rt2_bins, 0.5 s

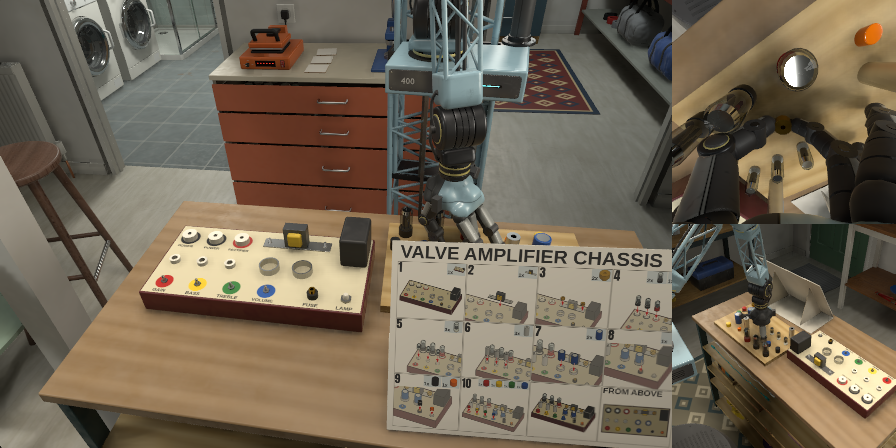R 559 110 45, 2 4 -100, 41 91 5, 17, tips 0 -23 175, 30 110 169, 0 18 177, -30 110 169. Base. Camera 1363 160 708, -74 -29 -61, -33 94 -5

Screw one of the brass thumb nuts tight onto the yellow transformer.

0 127 128 144 128 128 128 251 128 128 128 128 121 132 128 128 128 128 121 132 128 128 128
